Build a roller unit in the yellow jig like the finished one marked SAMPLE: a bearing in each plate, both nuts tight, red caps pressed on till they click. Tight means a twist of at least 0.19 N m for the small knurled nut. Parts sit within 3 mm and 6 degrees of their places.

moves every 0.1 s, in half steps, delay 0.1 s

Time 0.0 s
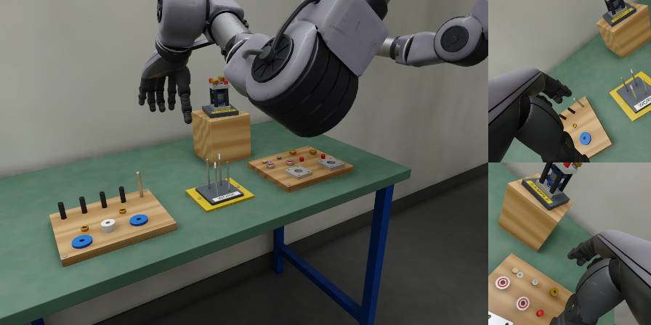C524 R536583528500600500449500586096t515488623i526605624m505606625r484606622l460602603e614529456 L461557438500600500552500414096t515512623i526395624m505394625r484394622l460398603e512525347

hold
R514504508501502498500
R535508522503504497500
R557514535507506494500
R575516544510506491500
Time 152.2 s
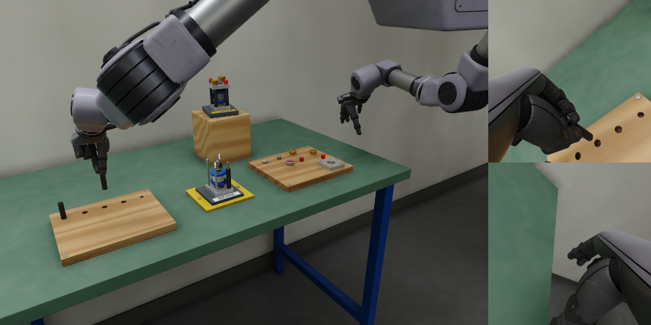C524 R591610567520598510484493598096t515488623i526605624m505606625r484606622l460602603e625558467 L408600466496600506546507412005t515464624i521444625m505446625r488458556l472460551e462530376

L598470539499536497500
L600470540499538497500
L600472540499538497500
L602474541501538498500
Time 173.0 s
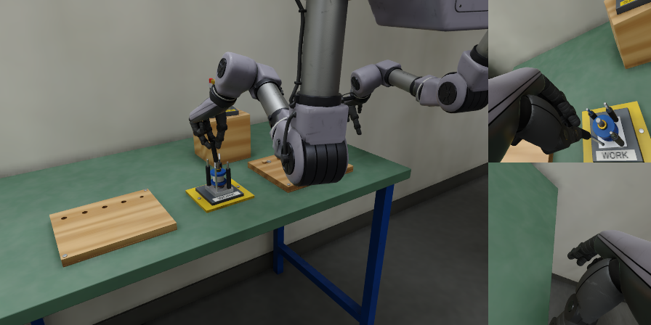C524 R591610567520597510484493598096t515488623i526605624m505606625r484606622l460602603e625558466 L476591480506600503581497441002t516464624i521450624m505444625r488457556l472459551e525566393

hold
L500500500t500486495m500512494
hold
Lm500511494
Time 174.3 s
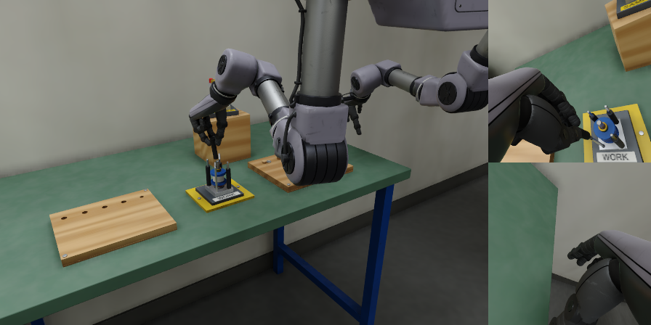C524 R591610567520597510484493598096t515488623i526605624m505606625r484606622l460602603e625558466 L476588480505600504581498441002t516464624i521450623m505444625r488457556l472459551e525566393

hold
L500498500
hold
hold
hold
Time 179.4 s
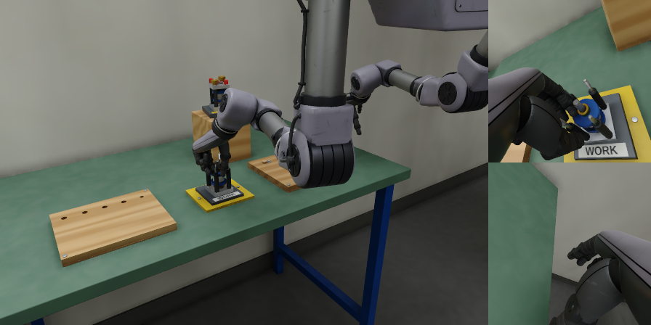C524 R591610567520597510484493598096t515488623i526605624m505606625r484606622l460602603e625558466 L476611481506600503580497440025t515473625i522433625m505433625r488458561l473462556e527565390

L500498500r500501504
L499484497r500501503
L497464497l500500501
L497438497
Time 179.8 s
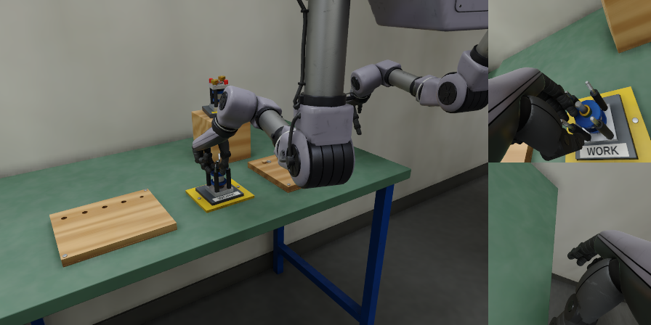C524 R591610567520597510484493598096t515488623i526605624m505606625r484606622l460602603e625558466 L476608480506600503580497440024t515473624i522434625m505433626r489460566l473463559e527565390

L498418499
L500420500
L500430500
L500460500
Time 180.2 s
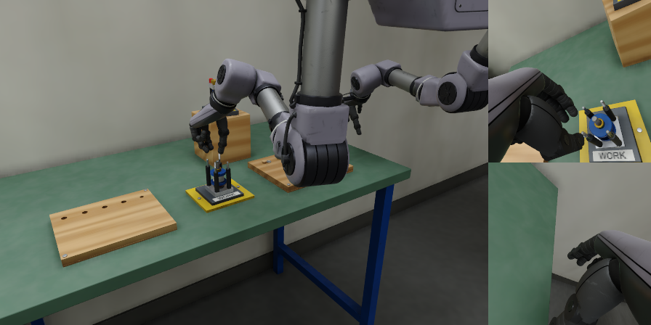C524 R591610568520597510484493598096t515488623i526605624m505606625r484606622l460602603e625558466 L476592480506600503580497440024t515473624i522434625m505433626r489460566l473463559e525565392

L499486502
hold
hold
hold
B500494500
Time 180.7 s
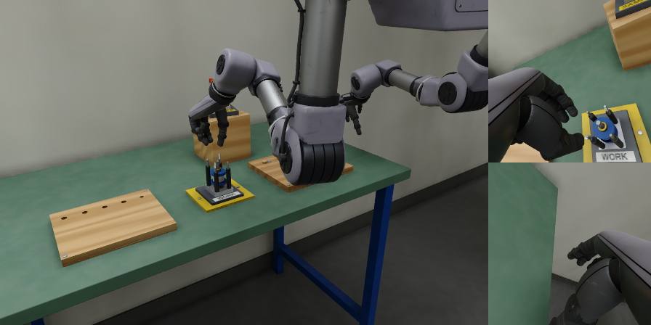C524 R591610567520597510484493598096t515488623i526605624m505606625r484606622l460602603e625558466 L476589480506600503580497440024t515473624i522434625m505433626r489460566l473463559e524566393

B500481500
B501466500
B501454500
B501446500
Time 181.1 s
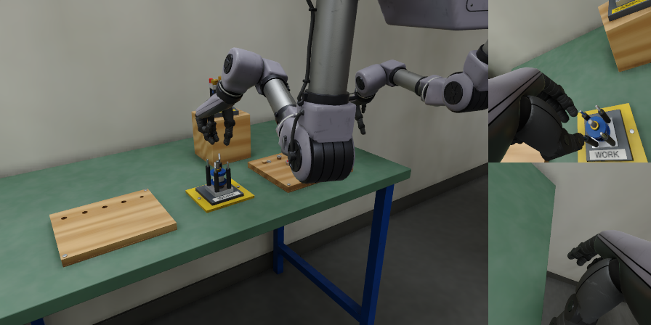C524 R597610569520598510484493598096t515488623i526605624m505606625r484606622l460602603e632558469 L483589482506600503580497440024t515473624i522434625m505433626r489460566l473463560e531566396

B501440500
B501438500
B501441500
B501447500
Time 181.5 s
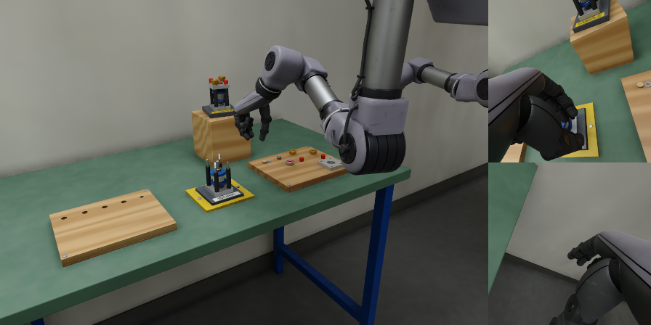C524 R622610577520597510484493598096t515488623i526605624m505606625r484606622l460602603e655558476 L507589490507600503580497440024t515473624i522434625m505433626r489460566l473463560e555566403

B501459500
B501471500
B500484500
hold
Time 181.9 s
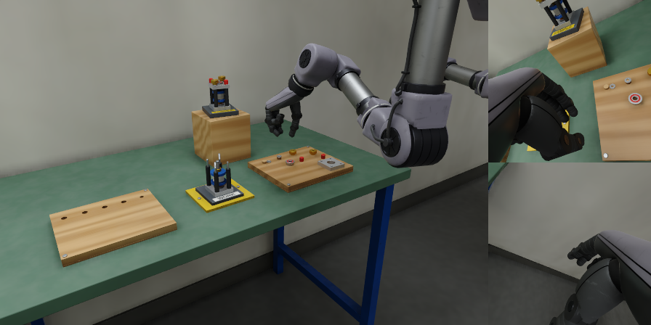C524 R640610583520597510484493598096t515488623i526605624m505606625r484606622l460602603e674558482 L525589496506600503580497440024t515473624i522434625m505433626r489460566l473463560e573566409

hold
hold
hold
hold
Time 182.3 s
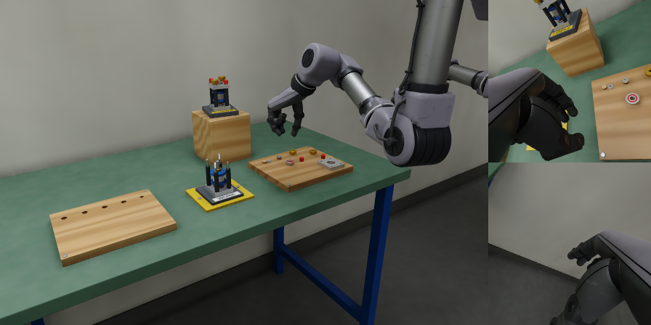C524 R640610583520598510484493598096t515488623i526605624m505606625r484606622l460602603e675558482 L526589496506600503580497440024t515473624i522434625m505433626r489460566l473463560e574566409

hold
L514500509500514500500t500502500i500498500m500499500
L528500521500530500500t500505500i501495500m500495500
L542510531499550502500t500509500i501492500m500492500
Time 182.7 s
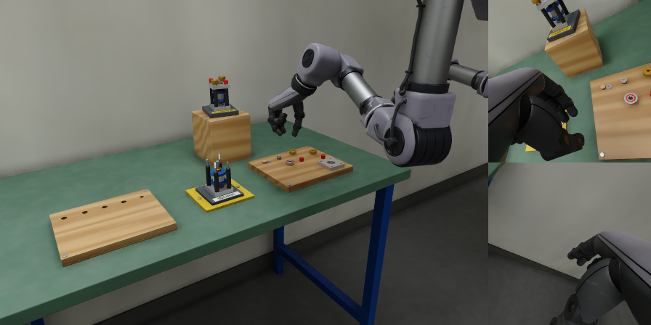C524 R640610583520597510484493598096t515488623i526605624m505606625r484606622l460602603e675558482 L527589496507600503578497437025t515473624i522433625m505433626r489460566l473463560e575566409

L549522536499568502500t500510500i501490500m500490500
L554532538501578503500t500511500i501489500m500489500
L554536538501582503500t500511500i501489500m500489500
L556540538501586503500t500511500i501489500m500489500
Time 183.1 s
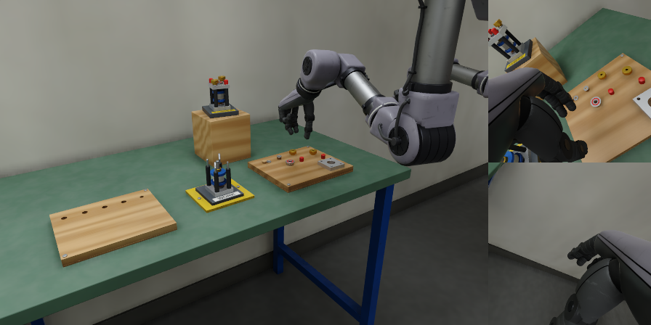C524 R641610583520597510484493598096t515488623i526605624m505606625r484606622l460602603e675558482 L537593503505600499542497409048t515484624i523422625m505422626r489460566l473463560e577566411

L553540540502586501500t500510500i501491500m500491500
L552540537503584499500
L552542537503584499500
L553544535504584501500
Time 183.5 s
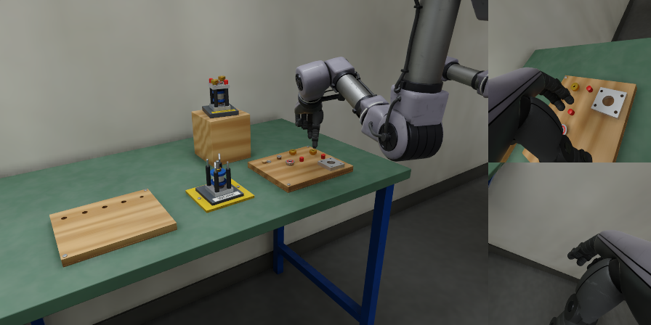C524 R641610583520597510484493598096t515488623i526605624m505606625r484606622l460602603e675558482 L549602512502600497480498402072t515497624i524410626m505410626r489460566l473463560e574566418

L551544534504582501500
L546542532503578499500
L540542530503572499500
L530538522503548499500
